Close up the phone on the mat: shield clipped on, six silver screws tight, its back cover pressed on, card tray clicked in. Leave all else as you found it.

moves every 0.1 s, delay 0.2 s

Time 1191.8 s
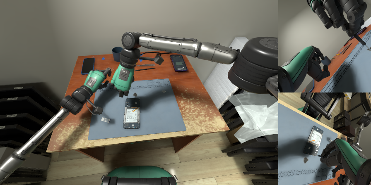C552 R488599329492595531467526409000t514535625i520549622m505550620r491533567l481534562e567536297 L464605353527564572461576448010t518471606i517435608m506456574r490460566l478461559e402585232 E500544

hold
R500501500
hold
hold
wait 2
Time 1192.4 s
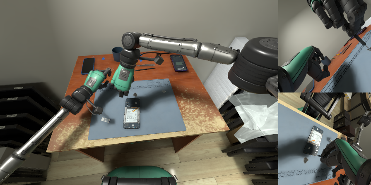C552 R488599329492595531467526409000t514534625i520549622m505550620r491533567l481534562e567536297 L464605353527564572461576448010t518471606i517435608m506456574r490460566l478461559e402585232 E500544

R500501500
hold
hold
R501501499
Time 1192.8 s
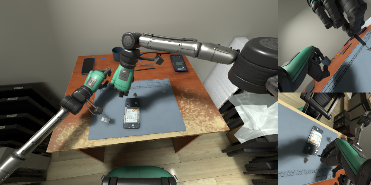C552 R488599329492595531467526409000t514534625i520549622m505550620r491533567l481534562e567536297 L464605353527564572461576448010t518471606i517435608m506456574r490460566l478461559e402585232 E500544

R501501499500503500500
R500501500500507500500
R499501500499511500500
R498501500499513499500
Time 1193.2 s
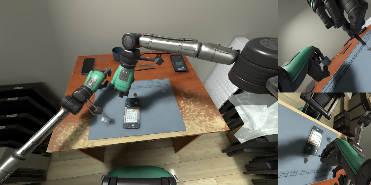C552 R488599329492595531465526410000t514534625i520549621m505550620r491533567l481534562e568536297 L464605353527564572461576448010t518471606i517435608m506456574r490460566l478461559e402586232 E500544

R499501499500514499500
R499500500500514500500
R499500500500515500500
R499500500500515500500e505496500
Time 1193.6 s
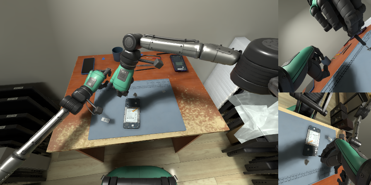C552 R488599329499595531448526419000t513534625i520548621m505550620r491533567l481534562e570536297 L463605353527564572461576448010t518471606i517435608m506456574r490460566l478461559e402586232 E500544

R499500500500512500500
R499500500500509500500t503503499
R499500500500505500500t505505498i500498499
Rt507505498
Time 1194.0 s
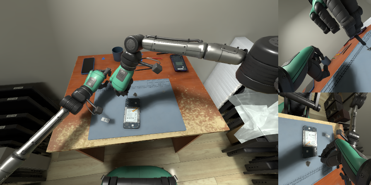C552 R487599328504595531436526428000t513534625i520548621m505550620r491533567l481534562e571535297 L464605353527564572461576448010t518471606i517435608m506456574r490460566l478461559e402585232 E500544

Rt506508497m500498499
Rt504510497
Rt498510498
hold
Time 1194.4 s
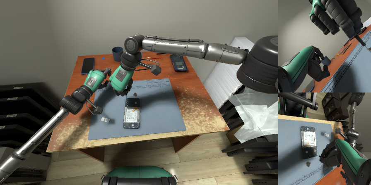C552 R487599328505595531434526430000t520535624i520549621m505549620r491533567l481534562e571535297 L464605353527564572461576448010t518471606i517435608m506456574r490460566l478461559e402585232 E500544

R500498500
R500497500t494500500
R500497500t492500499
Rt491500499
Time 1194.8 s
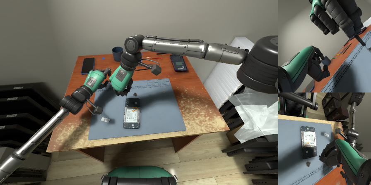C552 R487599328505595531434526430000t519537625i520549622m505549620r491533567l481534562e571535297 L464605353527564572461576448010t518471606i517435608m506456574r490460566l478461559e402585232 E500544

R500498500t491502498i500499499
Rt493506498
Rt498509497i500499499
hold
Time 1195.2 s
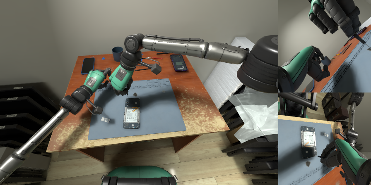C552 R487598329505595531434526430001t510532625i520547620m505550620r491533567l481534562e571535297 L464605353527564572461576448010t518471606i517435608m506456574r490460566l478461559e402585232 E500544

hold
R500498499t509503500
R501495500500501501500t511505500
R505492502498505506500t511504500m500498499
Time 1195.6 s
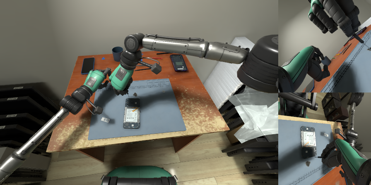C552 R487598328505595531434526430000t510534624i520547620m505550621r491533567l481534562e571535297 L464605353527564572461576448010t518471606i517435608m506456574r490460566l478461559e402585232 E500544

R508492503497511510500t510504500i500497499
R508494502497517509500t505505499i500497498m500501500
R504497501499522504500t498506499i500497498e517495495
R500498501500528500500t494503499i500499499m500499500
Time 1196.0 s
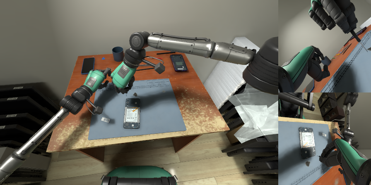C552 R489595329500596528425518436000t522535625i521547620m505549620r491533567l481534562e579536295 L464605353527564572461576448010t518471606i517435608m506456574r490460566l478461559e402585232 E500544

R499498502500532499500t494501499
R500498502500534500500
R501497502500535500500t497501500
R502497503500536500500t498501500e503485500
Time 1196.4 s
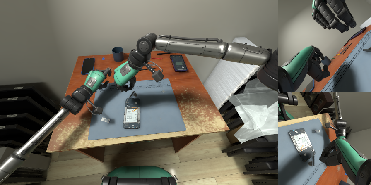C552 R490595330509596526406517470000t517536625i521547620m505548620r491533567l481534562e582532294 L463605353527564572461576448010t518471606i517435608m506456574r490460566l478461559e402586232 E500544

R501497503500536500500
R502498503500535500500
R502498503500535500500
R503498503500535500500
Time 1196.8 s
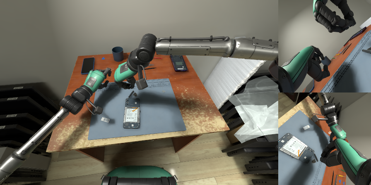C552 R491594331522596517404517524000t515535625i521546619m505548620r491533567l481534562e582527294 L463605353527564572461576448010t518471606i517435608m506456574r490460566l478461559e402586232 E500544

R503498503499535500500e490495503
R503498503499536500500
R504498504500536500500
R504498503500535500500
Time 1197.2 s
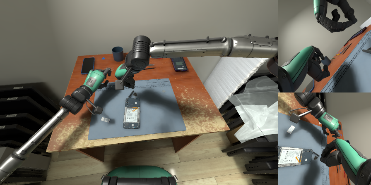C553 R492593332527596506423518561000t515535625i521546619m505548620r491533567l481534562e579525295 L463604353527564572461576448010t518471606i517435608m506456574r490460566l478461559e402585232 E500544

R505498503500535500500e485498504
R506498502500535500500e483497504
R506498503500535499500e482499504
R506498503499535499500e481501504
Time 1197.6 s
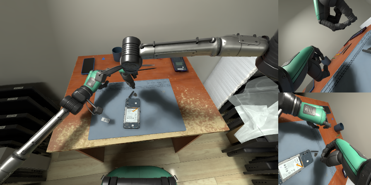C552 R494593333526596493461517590000t515535625i521546619m505548620r491533567l481534562e573525297 L464605353527564572461576448010t518471606i517435608m506456574r490460566l478461559e402586232 E500544

R506498502499534500500 L500498500
R506498501500531500500 L500488500
R506498500500526500500 L501477499
R507499499500514503500 L505470496496500497500
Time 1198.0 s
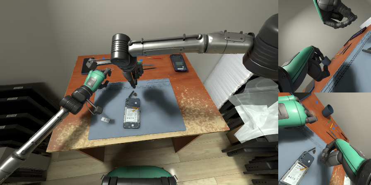C552 R497592333520596481507518598000t515535625i521546619m505548620r491533567l481534562e567526298 L464604353527564572461576448010t518471606i517435608m506456574r490460566l478461559e402585232 E500544

R510500498501503508500 L512471493492500494500
R515501497502497515500 L520482488486499490500
R519502495503495519500 L528495484482499487500
R521502494503495521500e556508480 L531503482479499485500
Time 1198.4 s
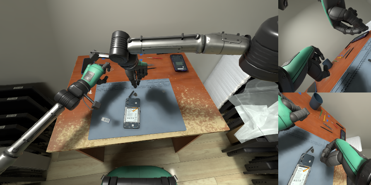C552 R500592333510597479522518596000t515535625i521546619m505548620r491533567l481534562e574528296 L467593351530567568465574442010t518471606i517435608m506456574r490460566l478461559e399583234 E500544

R520502494503494522500e555508475 L532504482478499484500
R520502495503494522500 L531505481478499484500
R520503494503494521500 L531505481479499484500
R521503494503495521500 L531505481479499484500
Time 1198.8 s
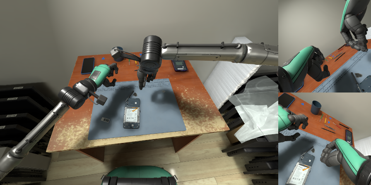C552 R506593330482597483509519598000t515535625i521546619m505548620r491533567l481534562e596532287 L479595343544576547481559422010t518471606i517435608m506456574r490460566l478461559e405587234 E500544

R520504494502495522500 L531506482478499484500e517508503
R520504495502495522500 L530506482478500484500e517508503
R519503495503495521500 L530506482479500485500e519509501
R516503496503495517500 L530507481479499484500e521511499
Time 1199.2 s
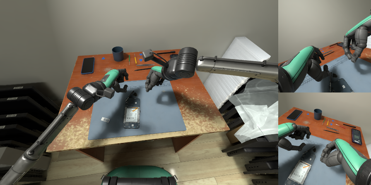C553 R513593328456588484496516599000t515535625i521546619m505548620r491533567l481534562e613536271 L492597335561575525493536407010t518471606i517435608m506456574r490460566l478461559e412591235 E500544

R512502497502497513500 L530506482479499485500e521509498
R506501499501498508500 L525506485482499488500
L518503489487500491500
L509502494493500495500
